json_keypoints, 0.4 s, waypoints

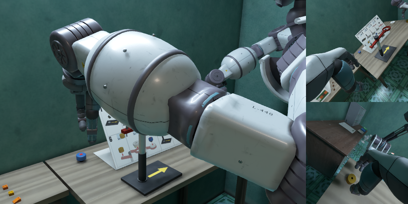R 372 -342 71, 0 0 -100, -97 26 0, 62, tips 22 17 154, 34 99 155, 9 99 154. L 505 550 340, 0 0 -100, -76 64 0, 60, tips 21 -18 153, 34 -98 155, 9 -99 154. Camera 33 1042 627, 48 -82 -31, -86 -51 1
{"right": {"points": [372.7, -342.1, 191.0, 412.2, -352.5, 70.9, 332.7, -331.3, 71.1], "thumb": [21.6, 16.5, 153.5], "index": [33.6, 99.2, 154.7], "middle": [9.2, 99.3, 154.4]}, "left": {"points": [505.4, 549.5, 459.9, 474.6, 575.5, 340.0, 535.8, 524.0, 339.8], "thumb": [21.3, -17.7, 153.3], "index": [33.6, -97.7, 154.6], "middle": [8.8, -98.5, 154.2]}}

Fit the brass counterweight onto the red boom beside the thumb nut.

{"right": {"points": [370.6, -344.4, 146.3, 410.3, -354.7, 26.2, 330.8, -333.7, 26.3], "thumb": [21.6, 16.8, 153.5], "index": [33.6, 99.4, 154.7], "middle": [9.2, 99.0, 154.9]}, "left": {"points": [504.7, 549.0, 460.2, 473.9, 575.1, 340.4, 535.1, 523.5, 340.1], "thumb": [21.5, -18.0, 153.3], "index": [33.6, -97.9, 154.6]}}
